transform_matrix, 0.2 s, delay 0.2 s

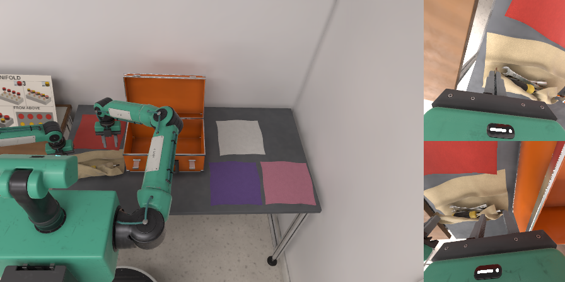R 622 4 130, -23 1 -97, 13 -99 -4, 40. L 564 212 69, -1 0 -100, 25 -97 0, 2. Base. Camera -331 -364 1329, 64 -8 -77, -3 -100 8
right matrix: 0.964 0.134 -0.228 0.622 0.140 -0.990 0.010 0.004 -0.224 -0.041 -0.974 0.130; gripper: 0.040
left matrix: 0.968 0.250 -0.009 0.564 0.250 -0.968 -0.005 0.212 -0.010 0.003 -1.000 0.069; gripper: 0.002
base: 0.000 0.000 0.000

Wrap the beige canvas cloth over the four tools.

right matrix: 0.962 0.133 -0.237 0.624 0.139 -0.990 0.009 0.003 -0.234 -0.042 -0.971 0.130
left matrix: 0.968 0.250 -0.007 0.571 0.250 -0.968 -0.005 0.213 -0.008 0.003 -1.000 0.064; gripper: 0.005
